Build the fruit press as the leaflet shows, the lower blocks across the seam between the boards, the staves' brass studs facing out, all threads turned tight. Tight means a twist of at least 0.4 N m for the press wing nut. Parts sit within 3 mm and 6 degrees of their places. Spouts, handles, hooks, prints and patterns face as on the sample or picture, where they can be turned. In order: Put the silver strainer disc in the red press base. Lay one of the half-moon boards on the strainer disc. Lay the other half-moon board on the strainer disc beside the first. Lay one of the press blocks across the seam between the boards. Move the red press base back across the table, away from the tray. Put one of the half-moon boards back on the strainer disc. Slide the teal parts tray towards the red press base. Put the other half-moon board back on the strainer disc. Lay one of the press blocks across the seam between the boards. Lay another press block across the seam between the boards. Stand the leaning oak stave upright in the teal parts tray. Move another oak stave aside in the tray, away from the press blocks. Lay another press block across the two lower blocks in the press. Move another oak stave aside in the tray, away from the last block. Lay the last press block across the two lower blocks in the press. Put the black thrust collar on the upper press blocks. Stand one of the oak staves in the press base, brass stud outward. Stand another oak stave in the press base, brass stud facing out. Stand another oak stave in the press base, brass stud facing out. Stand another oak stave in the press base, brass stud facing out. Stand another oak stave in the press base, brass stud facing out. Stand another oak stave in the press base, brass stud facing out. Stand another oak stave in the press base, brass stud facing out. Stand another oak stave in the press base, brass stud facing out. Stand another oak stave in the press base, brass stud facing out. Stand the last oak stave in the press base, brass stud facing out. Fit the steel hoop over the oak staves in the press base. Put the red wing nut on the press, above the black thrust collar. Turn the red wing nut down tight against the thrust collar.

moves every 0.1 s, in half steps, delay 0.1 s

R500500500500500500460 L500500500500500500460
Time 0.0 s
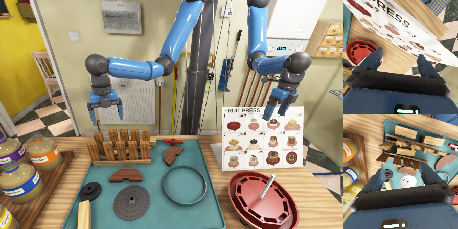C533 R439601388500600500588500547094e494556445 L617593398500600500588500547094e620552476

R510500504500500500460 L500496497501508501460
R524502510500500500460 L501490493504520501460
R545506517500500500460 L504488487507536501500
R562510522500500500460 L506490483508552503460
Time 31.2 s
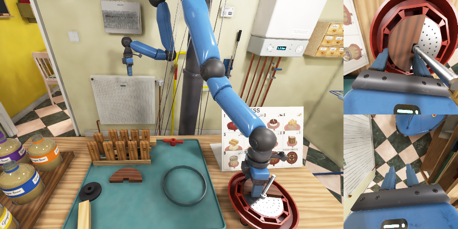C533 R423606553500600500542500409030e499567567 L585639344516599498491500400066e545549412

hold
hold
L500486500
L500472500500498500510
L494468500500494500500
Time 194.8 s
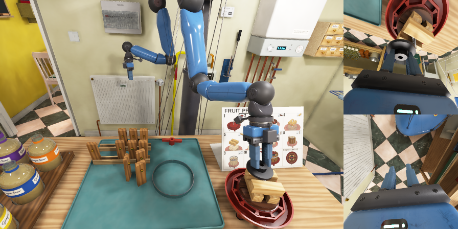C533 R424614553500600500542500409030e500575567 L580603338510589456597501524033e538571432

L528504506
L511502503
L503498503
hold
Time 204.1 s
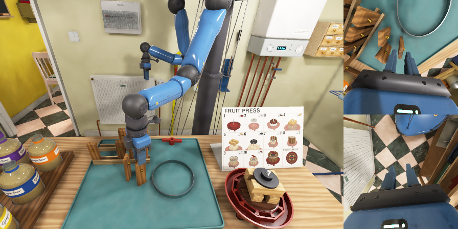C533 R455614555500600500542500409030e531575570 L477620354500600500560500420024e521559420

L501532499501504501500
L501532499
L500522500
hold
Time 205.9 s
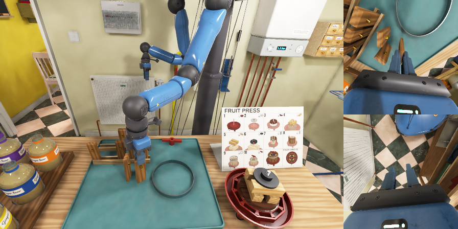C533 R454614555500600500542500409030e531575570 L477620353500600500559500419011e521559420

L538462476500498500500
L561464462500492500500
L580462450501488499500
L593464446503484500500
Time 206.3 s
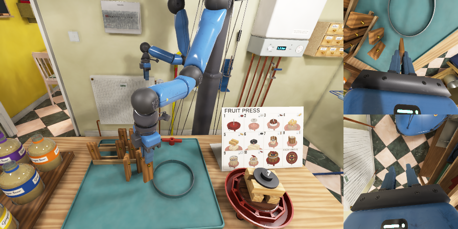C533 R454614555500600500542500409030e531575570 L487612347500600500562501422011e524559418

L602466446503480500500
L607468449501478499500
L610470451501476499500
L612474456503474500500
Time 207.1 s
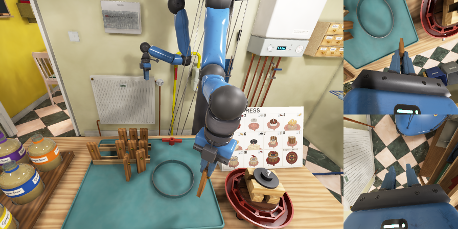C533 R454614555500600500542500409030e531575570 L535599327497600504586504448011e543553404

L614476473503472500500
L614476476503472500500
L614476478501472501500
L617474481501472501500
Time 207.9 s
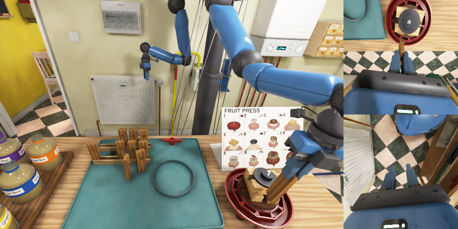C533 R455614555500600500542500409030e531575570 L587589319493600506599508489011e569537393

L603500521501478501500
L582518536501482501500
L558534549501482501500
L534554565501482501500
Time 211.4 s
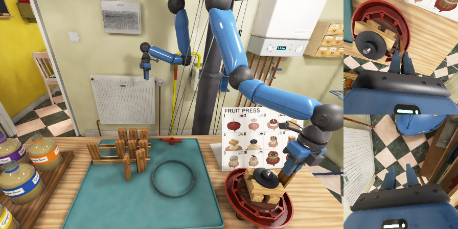C533 R455614555500600500542500409030e531575570 L608616342498600502598502521011e577557414

L496510501
L499510501
L499510501500500500510
L500508500
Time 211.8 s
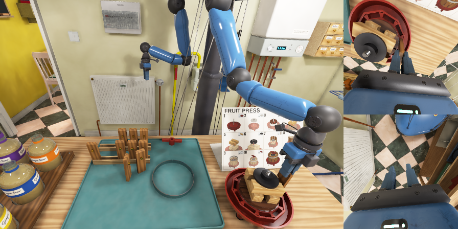C533 R455614555500600500542500409030e531575570 L608618343500600501598500521011e575558415

L500502500
hold
hold
hold
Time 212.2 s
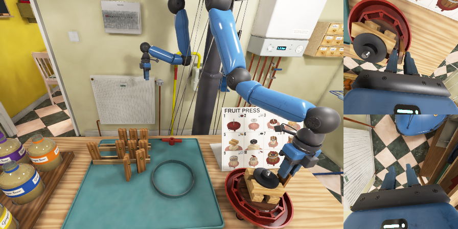C533 R455614555500600500542500409030e531575570 L608619343500600501598500521021e575558415

hold
L499484501
L499470501
L493468501500502500500
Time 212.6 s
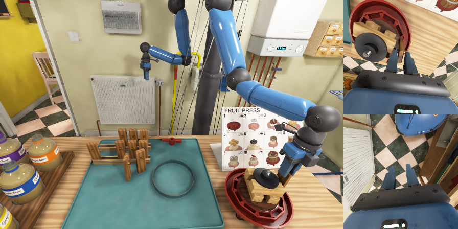C533 R455614555500600500542500409030e531575570 L607616343500600501598500521021e575559415

L484470504500504500503
L465470507500508500500
L442470510500514500500
L417472516500522500500
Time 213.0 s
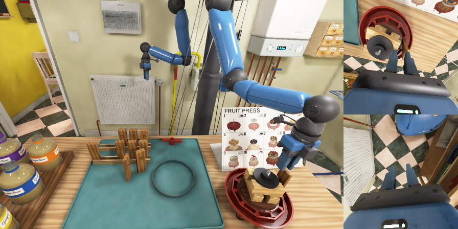C533 R455614555500600500542500409030e531575570 L602610344500600501599500516024e573560416

L398474520500528500500
L387482523500532500500
L383494524501536501500
L384510523501540501500
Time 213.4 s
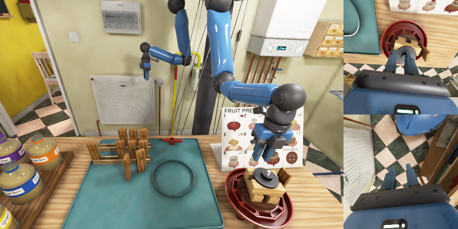C533 R454614555500600500542500409030e531575570 L579605348501600500600499494024e563566422

L386520522501540501500
L386522522500540500500
L386520522500542500500
L383516524500542503500
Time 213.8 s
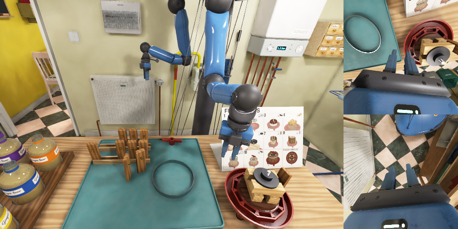C533 R455614555500600500542500409030e531575570 L554609352501600500593499463024e553570429

L383510524500540503500
L383506524500538500500
L383506524500538500500
L386510524500536503500
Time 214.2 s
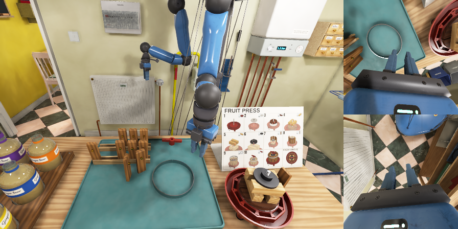C533 R455614555500600500542500409030e531575570 L527611358501600500578499437024e545572433

L386512524500532503500
L384514526501526501500
L384514526500522500500
L386516524
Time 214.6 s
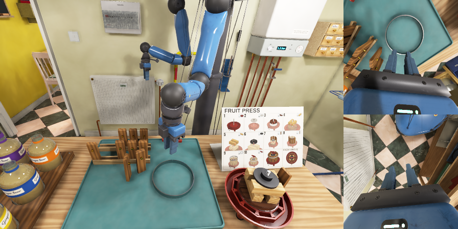C533 R455614555500600500542500409030e531575570 L502614363501600500561500421024e537571434

L393518523
L410516520500500503500
L428514516
L453512510
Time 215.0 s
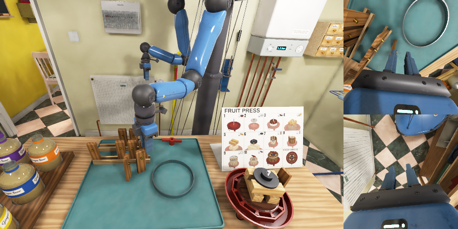C533 R454614555500600500542500409030e531575570 L480618368501600500558500419024e527568432

L475510506
L489506503
L494502500
hold
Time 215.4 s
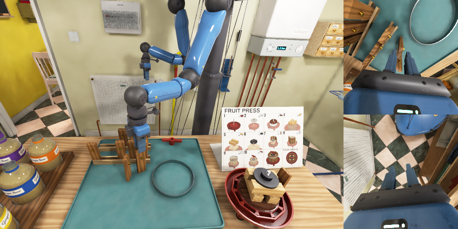C533 R455614555500600500542500409030e531575570 L474620369500600500559500419024e524567431

hold
hold
L500516500500502500500
L500532500500504500500
L500532500
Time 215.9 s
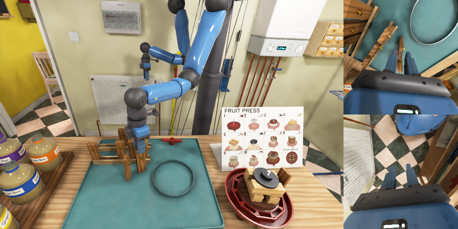C533 R455614555500600500542500409030e531575570 L474622369500600500558500418024e523566431

L500522500
hold
L501502501
L501500501500500500476
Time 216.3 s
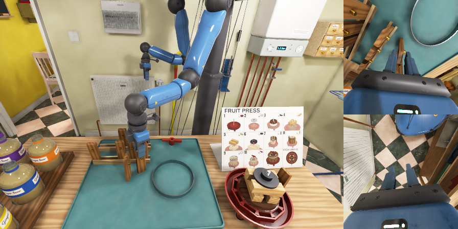C533 R454614555500600500542500409030e531575570 L474626369500600500557500418024e523566431

hold
hold
hold
hold
hold
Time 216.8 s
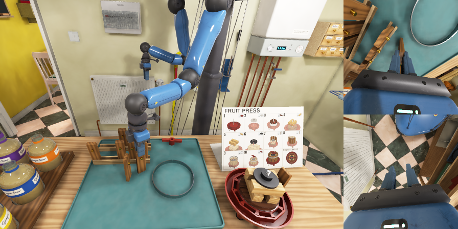C533 R455614555500600500542500409030e531575570 L474626369500600500557500418011e524567431

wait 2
L500484500
L500468500
L500458500
L506454500500496500500
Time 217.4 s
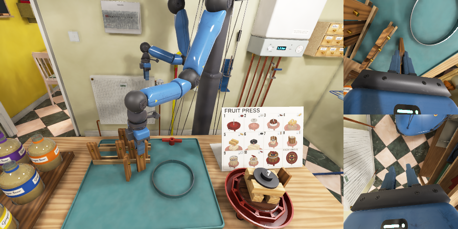C533 R454614555500600500542500409030e531575570 L474623369500600500557500418011e524567432

L527456498500486500500
L552460496501476501500
L579466494501464501500
L600472493500452503500
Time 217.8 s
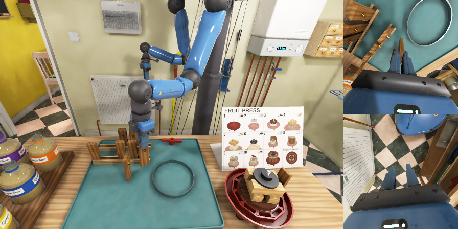C533 R454614555500600500542500409030e531575570 L480614368499600500565501424011e526568432

L613480491501444504500
L616486491501438504500
L617492492500432503500
L619494494499430501500
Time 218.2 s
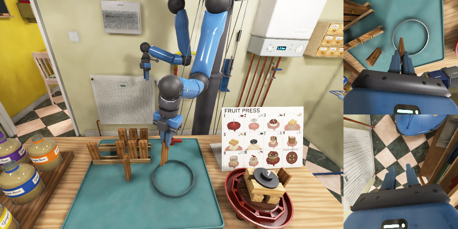C533 R455614555500600500542500409030e531575570 L503609366496600500590504457011e538572437

L620494492497428503500
L620494492497428503500
L620494492497430503500
L622494494497430503500
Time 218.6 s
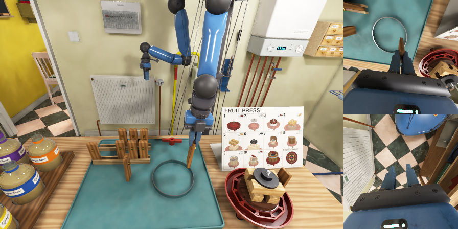C533 R454614555500600500542500409030e531575570 L530608365494600495599507510011e547575442

L620492495496434501500
L619490497497440500500
L619486500497446500500
L622484500496454499500
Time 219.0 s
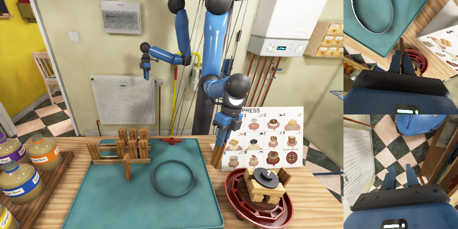C533 R455614555500600500542500409030e531575570 L556606365495599490582509556011e553576445

L622486497499472499500
L619490494499490499500
L612500484499498499500
L602510474
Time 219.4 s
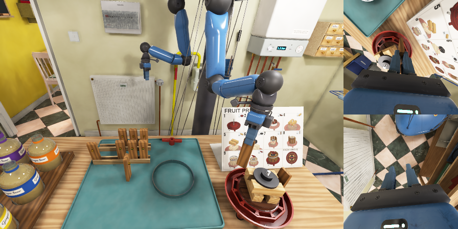C533 R455614556500600500542500409030e531575570 L583603365498599488567511574011e560575442

L578522464
L551532463
L527530473
L510522484
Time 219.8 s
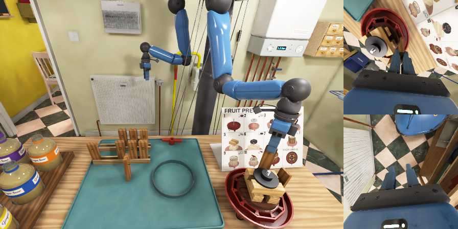C533 R455614555500600500542500409030e531575570 L600608359498599488567511574011e568571435

L501512493
L500504497
hold
hold
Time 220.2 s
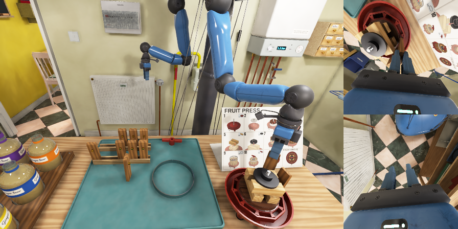C533 R454614555500600500542500409030e531575570 L602611356498599487567511574011e568571434

hold
L499502499
L499506499501500499500
L500510497
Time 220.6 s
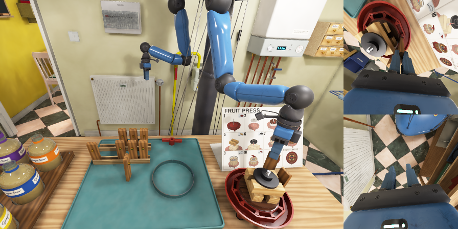C533 R455614555500600500542500409030e531575570 L602612356498599488567510573011e568571434

L500508500
L500504503
L500502506
L500502508501500499500
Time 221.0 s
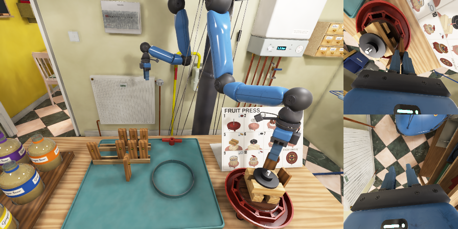C533 R455614555500600500542500409030e531575570 L602613356499599488567510574011e568571434

L499504504504500499500
L499504499507500499500
L499506496510500499500
L497506494511500500500
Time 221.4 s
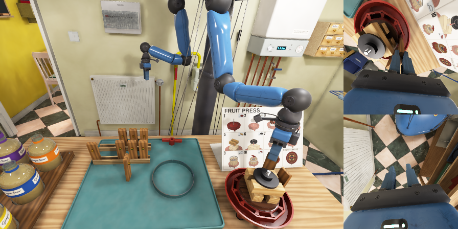C533 R455614555500600500542500409030e531575570 L602614356500599490567507574011e568571434

L497504494508500500500
L499504496508500500500
L500506494
L499506493506500500500
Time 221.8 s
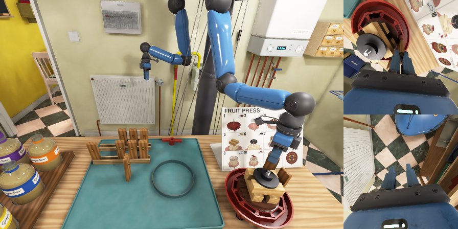C533 R455614555500600500542500409030e531575570 L602615355501600496567503574011e568569430

L499506493507500499500
L499506493506500500500
L500508494503500500500
L500510497
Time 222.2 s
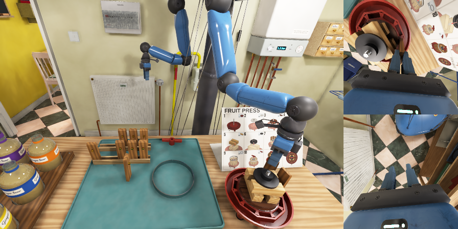C533 R455614555500600500542500409030e531575570 L601617353501600500567499574011e569567427

L500510500500500500510
hold
hold
L500500500
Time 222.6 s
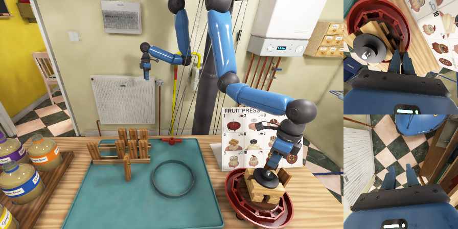C533 R455614556500600500542500409030e531575570 L601618353501600500567499574011e569567426

hold
hold
hold
hold
L500484500
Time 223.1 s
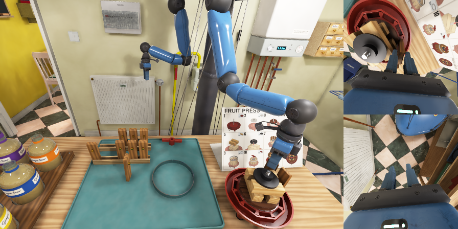C533 R455614555500600500542500409030e531575570 L601618353501600500567499574021e569567426

L497468500
L489462503500506500500
L476466507500512500503
L452472511500520500500
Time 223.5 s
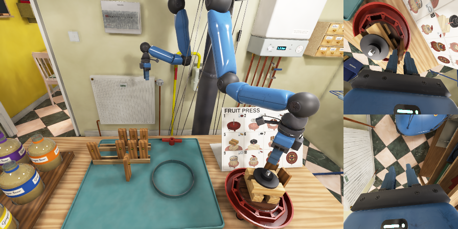C533 R455614555500600500542500409030e531575570 L600612353501600500569499572021e569567426

L427478517500530500500
L403488524500542500500
L388496527501552501500
L381502529501560501500
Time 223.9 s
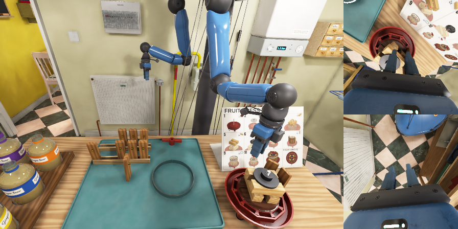C533 R455614555500600500542500409030e531575570 L582608358501600500586499551024e562571431

L381508529501564501500
L381516529501568501500
L383520527501570501500
L381518526501572501500
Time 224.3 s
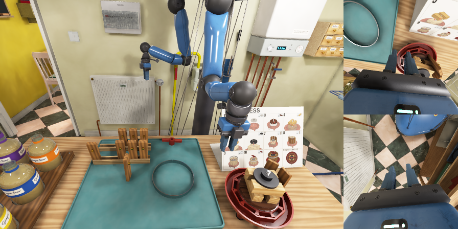C533 R455614555500600500542500409030e531575570 L556611364501600500600499504024e553574439

L380514525501574501500
L381510526500574503500
L381508529500572503500
L383508530501572501500
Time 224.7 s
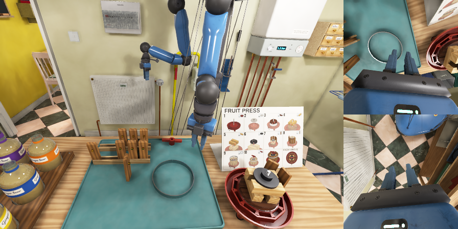C533 R454614555500600500542500409030e531575570 L529614369501600500587499450024e547576444

L381510532500570500500
L380510530501568501500
L381510532501564501500
L386510530500558503500
